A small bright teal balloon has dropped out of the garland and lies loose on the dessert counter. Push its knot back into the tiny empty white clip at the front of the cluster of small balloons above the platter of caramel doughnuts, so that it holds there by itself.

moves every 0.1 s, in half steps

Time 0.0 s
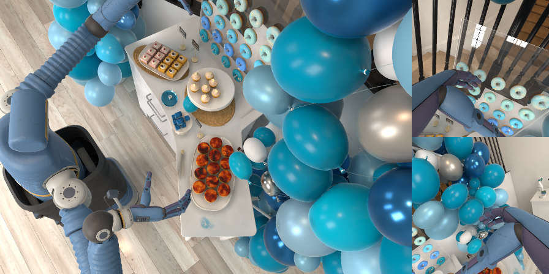C567 R491742309543537582589497455116t515473639i523611642m506611642r489611637e446817198 L511737496583548472471495404116t515527639i523389642m506389642r489389637e394810520

R496496501 L496496501
Ri499500500m500498500
Ri497500500m499475498r500488501
Ri495500500m499442479r499450491
Ri494500500m500432453r500427464
Ri495500500m501453449r502438437
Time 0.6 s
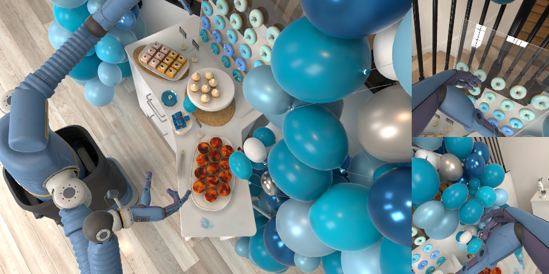C567 R491742309543537582589497455089t515473639i517611642m505544609r489547615e446817198 L511737496583548472471495404116t515527639i523389642m506389642r489389637e394810520

Rm502481462r502470444
hold
Rm500499492r501500491
Rt500501500
R500502508502502502500t500504502i500496500 L493510495500498500500
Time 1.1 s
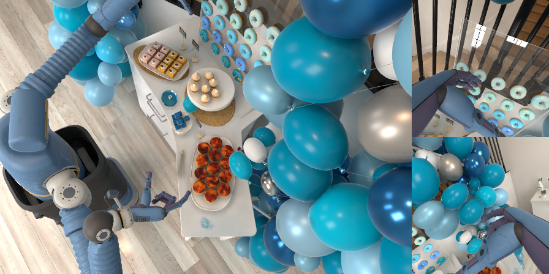C567 R491742309543537582589497455085t515473639i515611642m506535581r491531571e446817198 L511737496583548472471495404116t515527639i523389642m506389642r489389637e394810520

R507514518503502507500t500507502i500493500 L490532488498494502500
R513528527504504513500t500510502i500490500 L487560483497492506500
R518536532507506518500t500511501i500490500 L484578477495490507500
R522542537508506520500t500509503i500489500 L481588470494488509500e497548507
R523548541508506522500t500511501i500489500 L480596468494486509500e495548507
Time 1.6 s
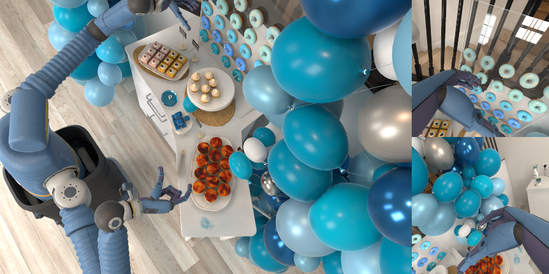C567 R496752317541539583586512451062t515487643i515595642m506535581r491531571e449816199 L508757490583552478480490402116t515527639i523389642m506389642r489388637e393820522

R524552543508508522500t500511501i500489500 L478598467494484509500
R526552544508508524500t500511499i500489500 L478598465494486509500
R528554544508508524500t500506499i500489500 L480600466496486511500e502552498
R528554546508508524500i500489500 L482600466496486511500e486530510
R528554546508508524500t500505498i500489500 L480596468494486509500e465496522
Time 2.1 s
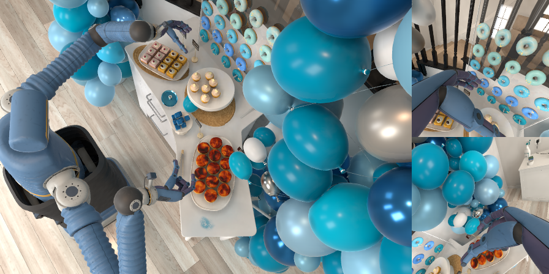C567 R504767329538541583578534447042t515499643i515577642m506535581r491531571e459817205 L503784481581557487495485401116t515527639i523389642m506389642r489388637e391832524

R528554546510508524500t500505500i500489500e542510526 L479596470494486509500e454474530
R526554546510508524500t500507501i500489500e543514529 L478598467494486511500e468484520
R528556546508510524500t500509501i500495500 L480602468494486511500e481496513
R530554544508510524500t500510501i500495500 L484600466494488511500e493504505
R530556546510508524500t499512501 L484598468494486511500e507524495
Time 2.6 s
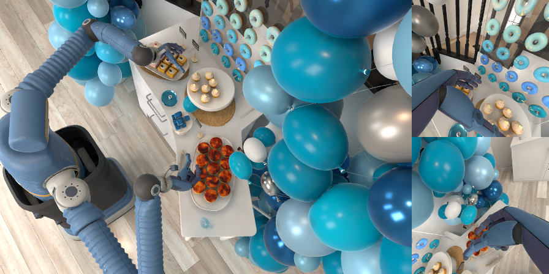C567 R512782340536542583563554445025t516510644i515565642m506535580r491531571e471821213 L499811473577563494509480402116t515527639i523389642m506389642r489388637e383829529

R528554546510508524500t499501500e534516527 L482598468494486509500e514542488
R526554544508508524500t499503501i500495499m501499497r500500497e537524531 L482600468494486509500e519552485
R528556546508508524500t499502500i499500500m500499500r500500499e537526531 L486600469494486509500e517546487
R528554544510508524500t499504500i500501500r500500501e533524529 L488598469494488509500e512524490
R527552542510508524500m500499501r500500502e529524528 L489598470494488509500e509506494
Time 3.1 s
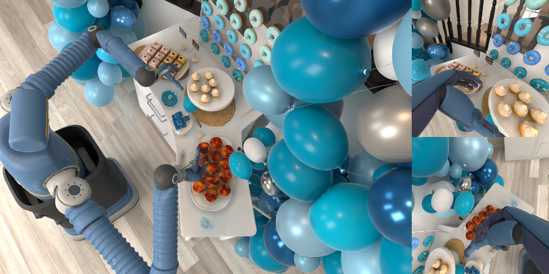C567 R521798352532543585545571447021t516514644i515564642m506536580r491531570e480826221 L496839465572569500523476406116t515527639i523389642m506389642r489388637e386839526

R523550541508508522500t499504500r500500501e527524528 L491600472494486509500e514506490
R522544537506506520500t499505500 L497596473494488509500e519516485
R522538535507506518500t499501500 L504588478497490507500e522528482
R517532528506506513500t499504500i500496499m500499499r500500498 L511572486497494506500e519532483
R512526523504504511500t499502500i499500500m500499500r500500499 L516552493497496504500e517528485
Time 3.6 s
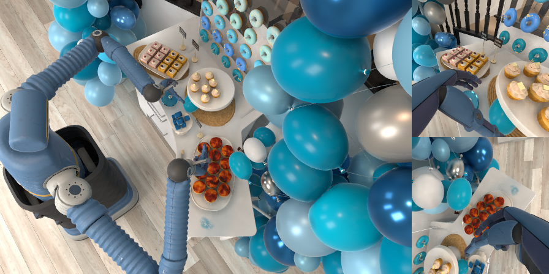C567 R527810361530542585530581449018t516516644i515562642m506536580r491531570e486831227 L497862460568573504533474409116t515527639i523389642m506389642r489388637e389844524

R506514513503502507500t499501500i500499500 L513528498
Rt499504500i500497499m501498498r500500499
R496496501t499502500i500501500m500498501r500500501
R496494501500500500500i500499500m500498500
Rt499502500i500503501m500499501
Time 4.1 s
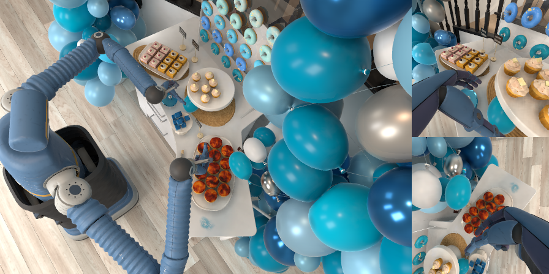C567 R527811362530542586528582450017t516517645i515562642m506535580r491531570e487832228 L498865460567574504534474409116t515527639i523389642m506389642r489388637e390846523

L498498502
hold
R494494501
R494492501 L496494501
hold
L496494501
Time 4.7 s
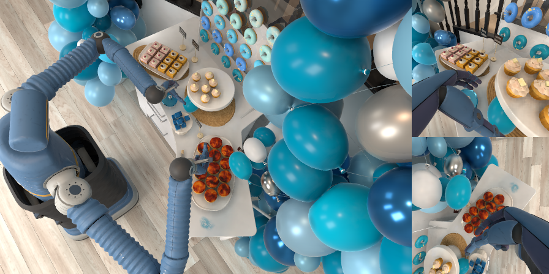C567 R527810362530542586528582450018t516517645i515564642m506536580r491531570e488832229 L498864460567574504534474409116t515527639i523389642m506389642r489388637e390846523

hold
hold
L511514498
L527534497
L537546497e522522480
L539548497e522520480
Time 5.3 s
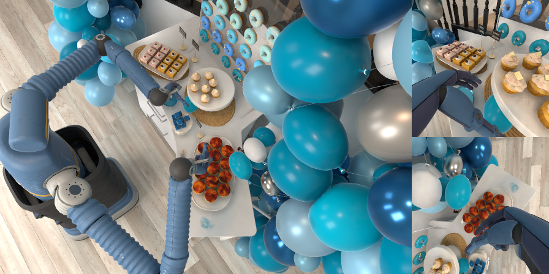C567 R527811362530542586528582450018t516517645i515564642m506536580r491531570e488832229 L503871459567574504534474409116t515527639i523389642m506389642r489388637e392849521

L537546499e520520481
L535542500e520522479
L531536500e518518481
L528534501e517516483
L526530503
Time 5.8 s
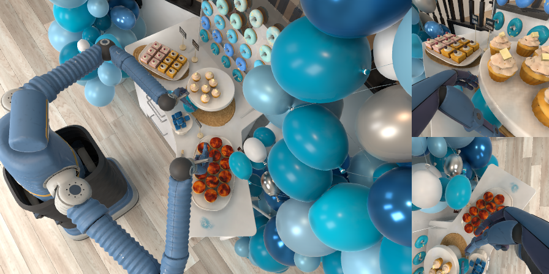C567 R527810362530542586528582450018t516517645i515564642m506536580r491531570e488832229 L513882459567574504534474409116t515527639i523389642m506389642r489388637e396853517

L522526500
L514512501
hold
hold
hold
hold
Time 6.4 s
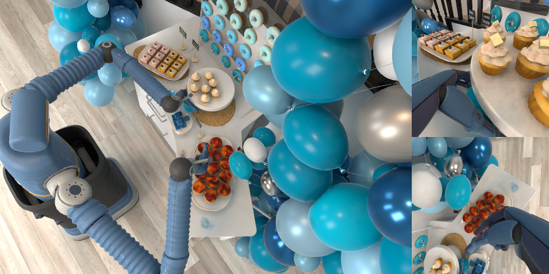C567 R527810362530542586528582450018t516517645i515564642m506536580r491531570e488833229 L516886459567574504534474409116t515527639i523389642m506389642r489388637e398855515

Lt500497501i500504500m500503500r500503500
Lt500496502i500505500m500505500r500505500
Li500505500m500505500r500505500
Lt500496501i500505500m500505500r500505500
Lt500495501i500505500m500505500r500505500
Lt500494501i500505500m500505500r500505500
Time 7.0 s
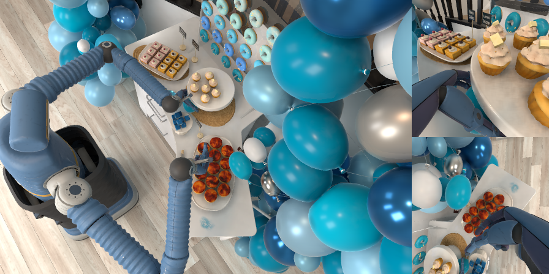C567 R527811362530542586528582450018t516517645i515564642m506536580r491531570e488833229 L516886459567574504534474409108t515520641i523397642m506397642r490396637e398855515

Lt500494500i500505500m500505500r500505500
Lt500495500i500505500m500505500r500505500
Lt500496500i500505500m500505500r500505500
Lt499497503i500505500m500505500r500505500
Lt500495500i500505500m500505500r500505500
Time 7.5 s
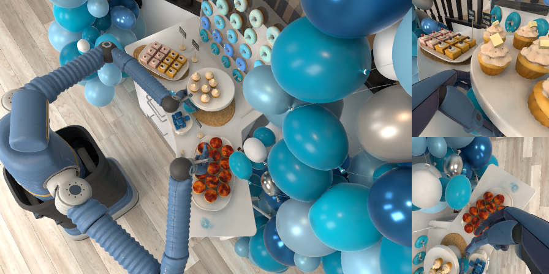C567 R527811362530542586528582450018t516517645i515564642m506536580r491531570e488833229 L516886459567574504534474409094t515514642i523404642m506404642r490404637e398855515

Lt500498501i500501500m500505500r500505500
Lt500502498m500505500r500505500
Lt500498501i500502500m501500500r500504500
Lt500491502i500504500
Lt500485503i500506500m500499500
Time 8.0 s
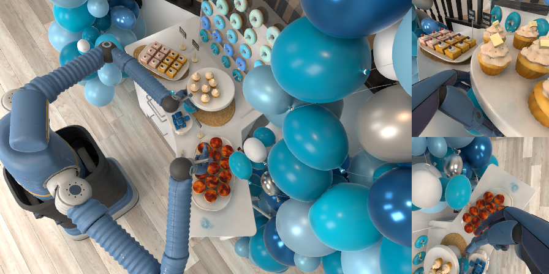C567 R527811362530542586528582450018t516517645i515564642m506536580r491531570e488833229 L516886459567574504534474409092t515513642i523405642m507407642r490410637e398855515

Lm499503499
Lm499503500r500502500
Lr500501500
Li499511501
Lt501488502i499511501m500506500
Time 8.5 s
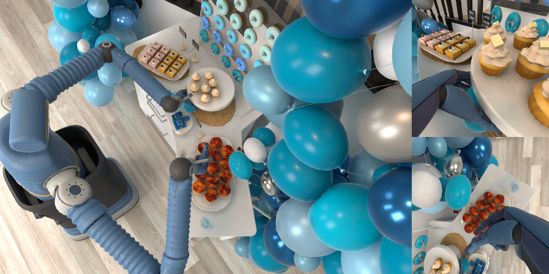C567 R527811362530542586528582450018t516517645i515564642m506536580r491531570e488833229 L516886459567574504534474409088t515509644i523404642m506406642r490409637e398855515

L494496501r500503500
L473492501
L449488503497500504500
L423482510495500507500t500485503i500508500m500503499r500501500e460498529
R496494501 L408474515492502509500r500501500e448492539
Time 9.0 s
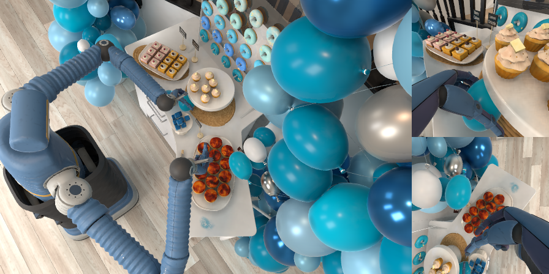C567 R527811362530542586528582450018t516517645i515564642m506536580r491531570e488833229 L507885460566575503534473410094t516513643i523403642m506405643r489408638e392855519

L401462516492506509500e439490543
L402454512490510508500t500492500i499509500m500505500r500502500e437490541
L409434499490514508500e444476538
L419420485489520506500
L441410467489528504500t502485503i500508500m500504499r500501500
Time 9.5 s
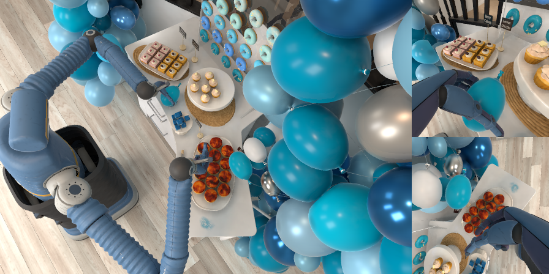C567 R527810362530542586528582450018t516517645i515564642m506536580r491531570e488832229 L483871460560579490527468409096t515515641i523402642m506405642r489408638e377850530

L462408452491534502500e494464509
L485414438492538500500t501488502i500510500e514464499
L505422432492538499500t500493500i499509500m500505500r500502500e526470493
R496496499 L518434426493540497500e538480483
L527438424495540495500e545482476
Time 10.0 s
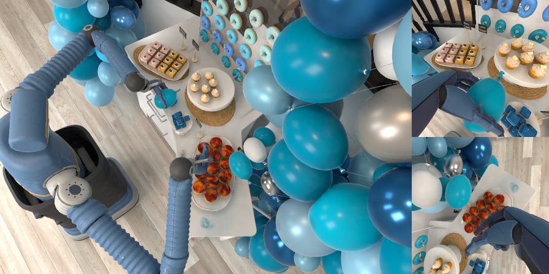C567 R527810362530542586528582450018t516517645i515564642m506536580r491531570e488832229 L480851443553578466496462408095t515515642i523404642m506406642r489409638e380841529

L533446423495538495500t501485503i500508501m500503500r500500499e550486473
L540450420495538495500e555486468
L544454419493538495500e558492462
R498496502 L546454417493538495500t500492500i499509500m500505499r500503500e558494460
L548458417495538495500e559494456
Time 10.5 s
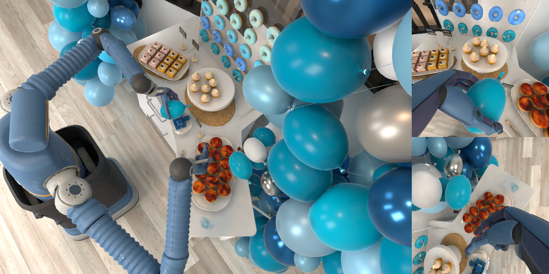C567 R527810362530542586528582450018t516517645i515564642m506536580r491531570e488832229 L491838421540574446464458417089t515510644i523405643m506407642r489409637e394837521

L548460417495538493500e560496452
L550458416495538493500i499508500m500503500r500500501e560496450
L552462416495538493500e563498445
L555462415495538493500m500506500r501500500e564498439
L555464415495536493500e563498437
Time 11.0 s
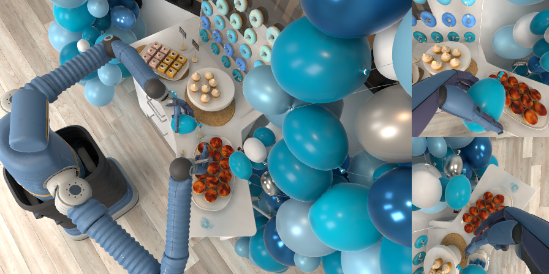C567 R527811362530542586528582450018t516517645i515564642m506536580r491531570e488833229 L504829398522570432436458436087t515508644i523405642m506407642r489408638e410835508

L550464420495534495500t500493500i500509500r500501500e559496436
L544470427495530495500e552500439
L535474444495524495500e543500447
L526480460497518495500t501486503i499508500m500504499
L512488480r500501500
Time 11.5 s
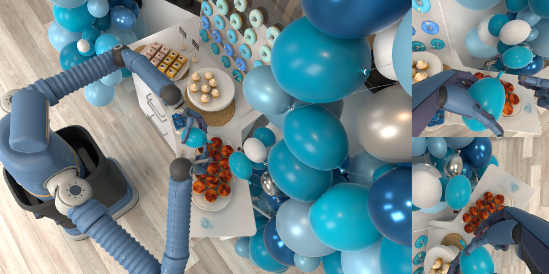C567 R527810362530542586528582450018t516517645i515564642m506536580r491531570e488833229 L515822380506567426420459456093t515513643i523403642m506405642r489407638e422833494

hold
Li500508500m500505500r500501500
hold
hold
R497500507501504496500 Lt501487503i499508500m500504500
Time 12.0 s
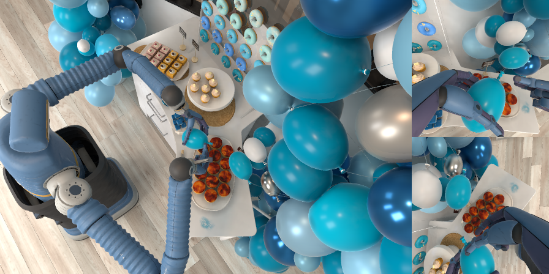C567 R527810362530542586528582450018t516517645i515564642m506536580r491531570e488833229 L515822379506567426420459457095t515515641i523404642m506406642r489407638e422833493

R495502513502508490500 Lr500500499
R493504517501510486500 L498496502
R493502517501510486500 Li499509500m500505499r500501500
R493504517502512488500
R494504519502512488500
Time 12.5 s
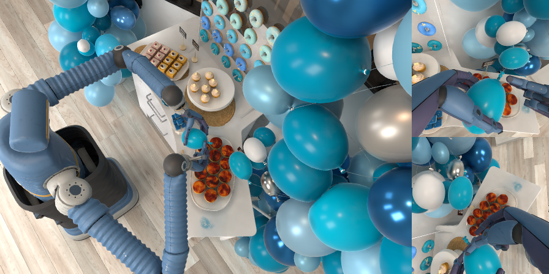C567 R527812366541538583532579448018t516517645i515564642m506536580r491531570e491834232 L515822379506567426420459457088t515510644i523406642m506407642r489408638e422833493

R499506524502508490500
R507506528501504492500
R511508529
R510506524500502498500
R503502515
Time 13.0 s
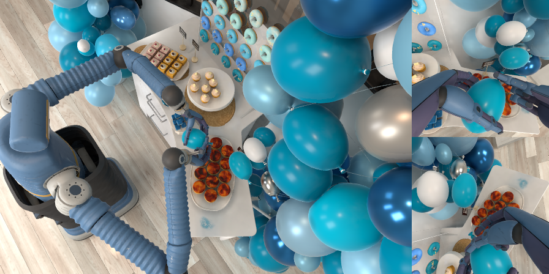C567 R530814372546534582534578448018t516517645i515564642m506536580r491531570e496838239 L516822379506567426420459457087t515508645i522406642m505407642r489408638e422833493

hold
L496496499500502500500
hold
hold
Rt499503500i500496500
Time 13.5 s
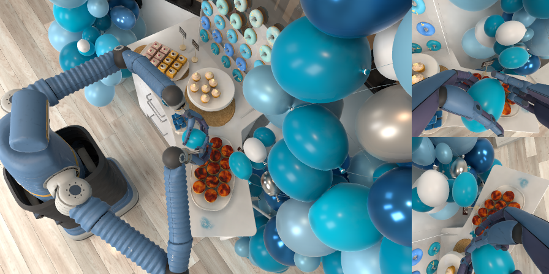C567 R530815373547534581534578448018t516517645i515564642m506536580r491531570e496839240 L515822379505567426419459457093t515513642i523404642m505405642r489407638e422833493

Rt499505500i500495500
Ri500495500 L496496501t499491502i500509500m501506500
Rt499505500i500495500
Rt499505500i500495500
Ri499494500
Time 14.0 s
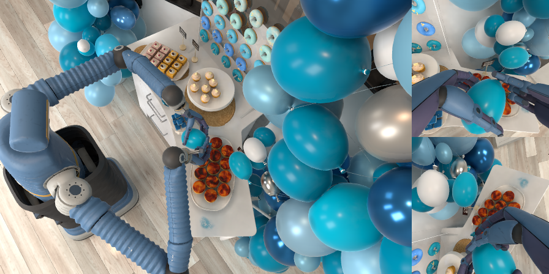C567 R530815373547534581534578448010t516521645i515557643m506536580r491531570e496839240 L515822379505567426419459457092t514513643i523406642m506407642r489408638e422833493

Rt498504500i499494500 Lt502488503i499506501m500503500
Rt498504500i499494500
Ri500493499
Rt499504499i501499499 Lt501491502i499508500m500505499
hold
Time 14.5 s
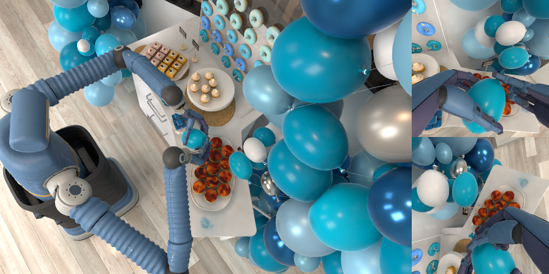C567 R530815373547534581534578448004t516524645i515550643m506536580r491531570e496839240 L515822379505567426419459457088t515509644i523406643m506407643r489408638e422833493

Rt499504500
Rt499505500
Rt499505500
hold
hold
Rt499504499
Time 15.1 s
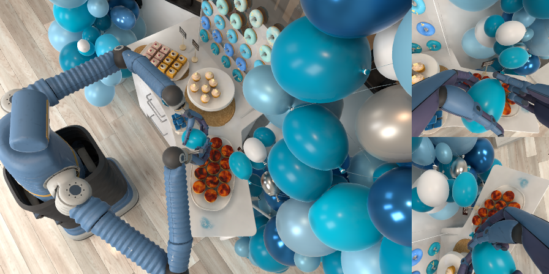C567 R530815373547534581534578448000t516529645i515553642m506536580r491531570e496839240 L515822379505567426419459457092t515513643i523406642m506407642r489408638e422833493

hold
hold
Ri500495498
Rt499507500i501490496m500499497r500501497
Rt499512499i501486494m500500496r500500496
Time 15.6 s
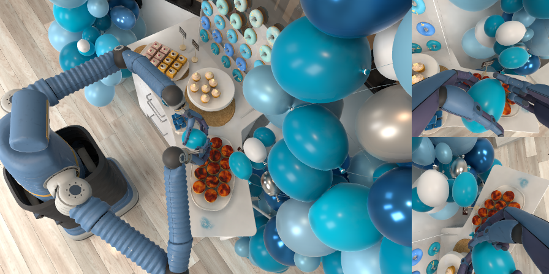C567 R530815373547534581534578448000t516531644i515551642m506536579r491532569e496839240 L515822379505567426419459457092t515513643i523406642m506407642r489407638e422833493

Rr500500496
Rt499507500i501493498m500500496r500501496
Rt500506500i502493498r500501496
Ri502492497m500500496
Rr500501497
Rt499510499i501489495m501500496r500501497 Lt500493502i500505500m499503500
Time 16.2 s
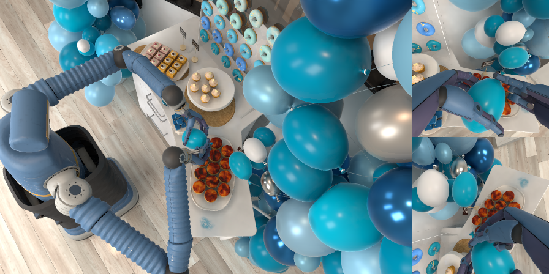C567 R530815373547534581534578448000t516533644i515550642m506537577r491533563e496839240 L515822379505567426419459457091t516513643i523406642m506407642r489407638e422833493

Rt500512499i502487495r500501497 Lt500498501i500502500m500501500
Rt500514499i502486494r500501497 Lt500501500i500499500m500499500r500499500
Rt500515498i502485493m500500496 Lt500501499
Rt500517498i502483492r499502498 Lt499503497i499499500m500499500r500498500
Li500499500m500499500r500498500
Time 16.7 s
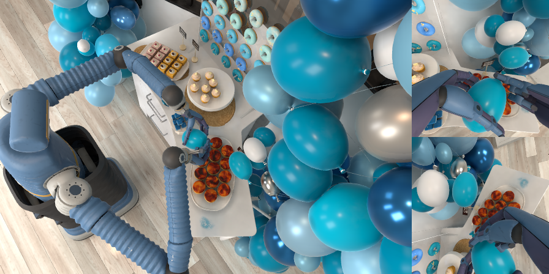C567 R530815373547534581534578448000t516535644i515549642m506537576r491535558e496839240 L515822379505567426419459457096t516515642i523404642m506405642r489407638e422833493

Rt500509499i502488495 Lt500502498i500497500m500497500r500496500
Rt499504500i501492497m500500496 Lt500506497i500493500m500493500r500492500
Lt500508498i500490500m500490500r500489500
Lt500509499i500489500m500489500r500488500
Rm501500496 Lt500507499m500491500r500490500
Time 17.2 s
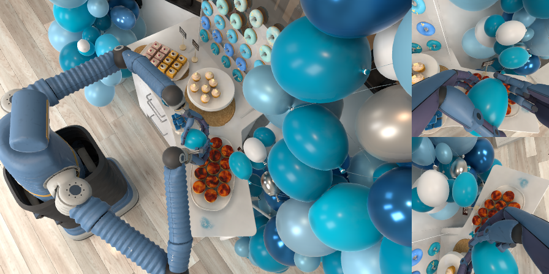C567 R530815373547534581534578448000t516533644i515549642m506537575r490536558e496839240 L515822379505567426419459457115t515523640i523393643m506395642r489394638e422833493

hold
hold
hold
hold
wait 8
Rt497506499m500500496
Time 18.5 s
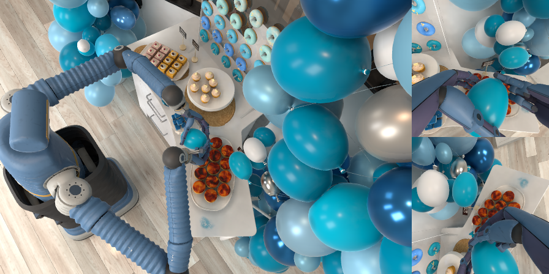C567 R530815373547534581534578448000t517533644i515549642m507537574r490536558e496839240 L515822379505567426419459457116t515527639i523390643m506389642r489388638e422833493

L497494504
L495482515
L494470529
L495460540
L492456543
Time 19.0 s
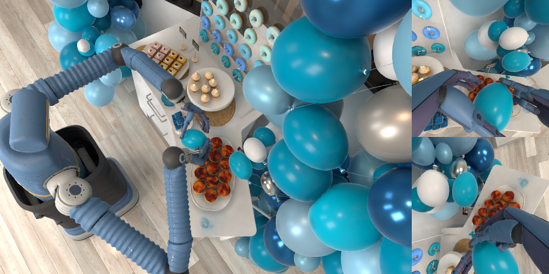C567 R530815373547534581534578448000t516533644i515549642m506538574r490536558e496839240 L515816386505567426419459457116t515527639i523390643m506389642r489388638e421831495

L487450546
L481448549
L472444554
L464440552e474472530
L460442549
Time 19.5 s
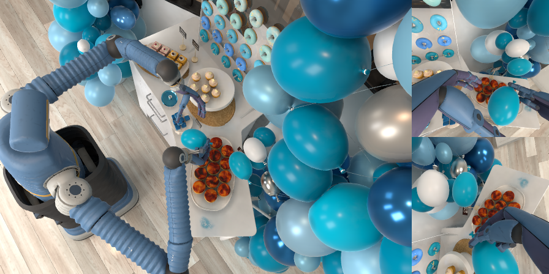C567 R530815373547534582534578448000t516533644i515549642m506538574r490536558e496839240 L509802399505567426419459457116t515527639i523390643m506389642r489388638e415825502

L462446542
L468458531
L476468522500500500500
L485482513
hold
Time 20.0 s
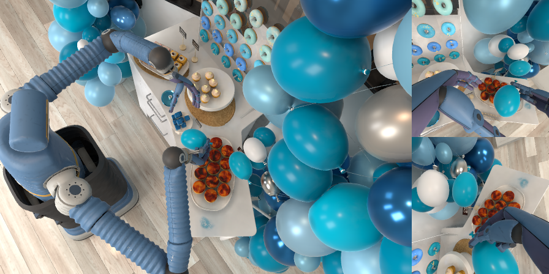C567 R530815373547534581534578448000t516533644i515549642m506538574r490536558e496839240 L503795405506567426419459457116t515527639i523390643m506389642r489388638e410821507

hold
hold
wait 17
Ri502492496
hold
hold
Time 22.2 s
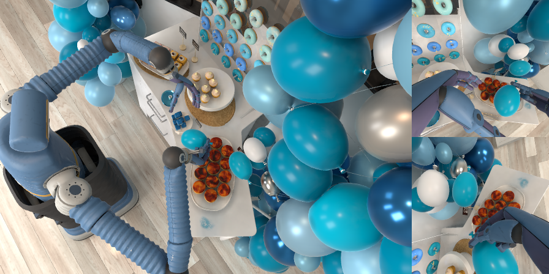C567 R530815373547534581534578448000t516533644i516549642m506538574r490536558e496839240 L503795405505567426419459457116t515527638i523390643m506389642r489388638e410821507

hold
R510488481501506506500
R525478462504510513500
R539466442506516520500
R548462432508520524500
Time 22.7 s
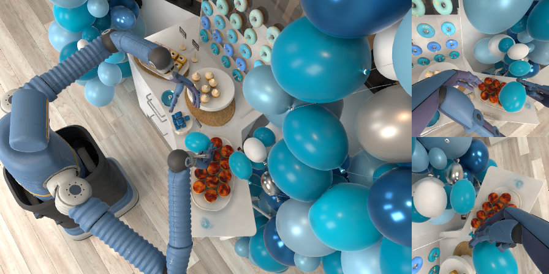C567 R535812366549536579524582448000t516533644i516549642m506538574r490536558e493836236 L503795405505567426419459457116t515527638i523390643m506389642r489388638e410821507

R555460423507522526500
R558458419507524528500
R560458418507526528500
R562462420507526528500
R565468423507526526500t499507500
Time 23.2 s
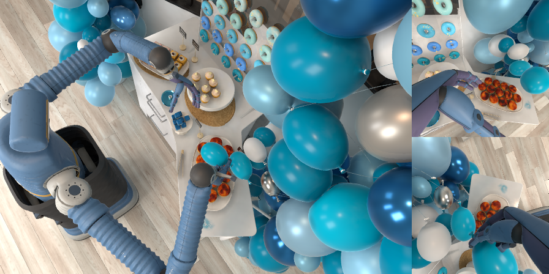C567 R552803344555544571491587452000t516533644i516549642m506538574r490536558e490832232 L503795405505567426419459457116t515527638i523390643m506389642r489388638e410821507

R569474424507526526500
R577484429505526525500t499509499i501490495e508494510
R579494436504524523500t499510499i501488494e507486507
R579506448503522519500t499512499i502486494m500500496e508490510
R573514461501520514500t499514499i502485493
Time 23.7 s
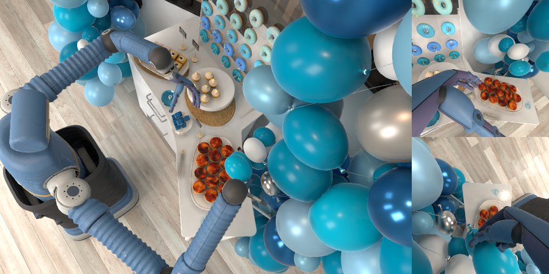C567 R572801325558554561462584462000t516534644i515549642m506538573r490536558e492830234 L503795405505567426419459457116t515527638i523390643m506389642r489388638e410821507

R561518479500512508500t500516499i503484492
R544514492500506502500i503482491
R520506500500504500500t499512499i503485493m501500496
R504498501t499505499i501489495
Rt498503499i500491496
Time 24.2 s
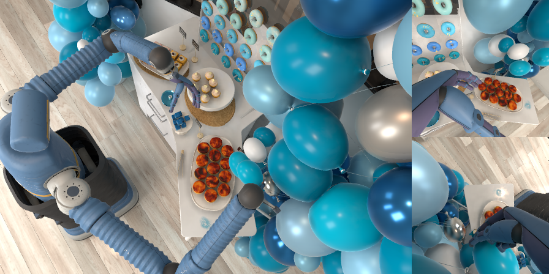C567 R583805322560556558456583465000t516535644i516549642m507538572r490536558e495831237 L503795405505567426419459457116t515527638i523390643m506389642r489388638e410821507

hold
Rt499506499i501492496m500500496
Rt499507500
hold
hold
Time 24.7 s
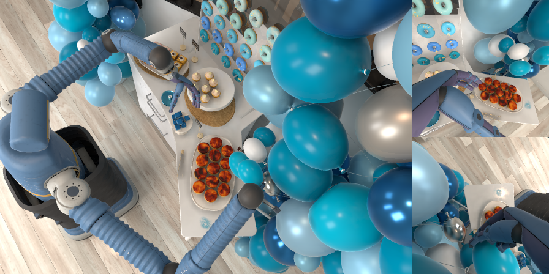C567 R583805322560556557456583465000t516534644i515549642m506538571r490536558e495831237 L503795405505567426419459457116t515527638i523390643m506389642r489388638e410821507

hold
hold
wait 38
R500498500501502494500
R502502500504502489500
R502504500505502485500
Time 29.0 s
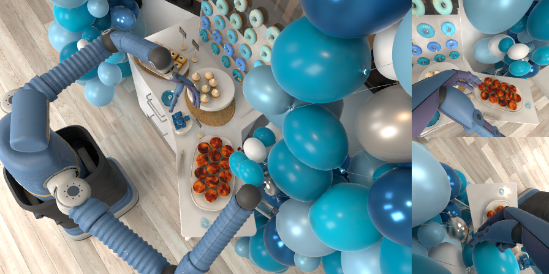C567 R584806322563552558460585467000t516534644i515549642m506537571r490536558e493831235 L503795405505567426419459457116t515527638i523390643m506389642r489388638e410821507

R500502502505504485500
R502502500505504485500
R502502502505504487500
R502502500507504487500
R502504502507502485500
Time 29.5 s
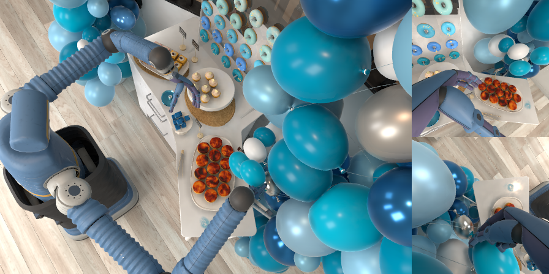C567 R586807323571541557471591472000t516534644i515549642m506537571r490536558e488831228 L503795405505567426419459457116t515527638i523390643m506389642r489388638e410821507

R502504500505502485500
R502502500505504485500
R502502500505504487500
R504504501505504487500
R504504503505502485500
